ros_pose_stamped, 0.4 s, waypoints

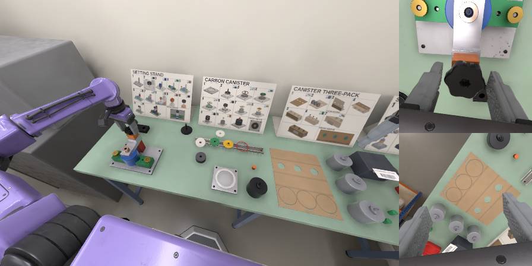R 352 -330 417, 0 0 -100, 64 77 0, 94. L 455 443 183, 0 0 -100, 8 100 0, 59. Base. Camera 125 19 648, 63 16 -76, 24 -97 0
right_pose: {position: {x: 0.3518, y: -0.3295, z: 0.4174}, orientation: {x: -0.342, y: -0.940, z: 0.000, w: 0.000}}
right_gripper: {position: 0.0940}
left_pose: {position: {x: 0.4545, y: 0.4428, z: 0.1829}, orientation: {x: 0.040, y: 0.999, z: 0.001, w: 0.000}}
left_gripper: {position: 0.0587}
base: {forward: 0.0000, left: 0.0000, turn_left: 0.000}

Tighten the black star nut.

right_pose: {position: {x: 0.3519, y: -0.3297, z: 0.4174}, orientation: {x: -0.342, y: -0.940, z: 0.000, w: 0.000}}
left_pose: {position: {x: 0.4547, y: 0.4430, z: 0.1829}, orientation: {x: -0.450, y: 0.893, z: -0.002, w: 0.000}}
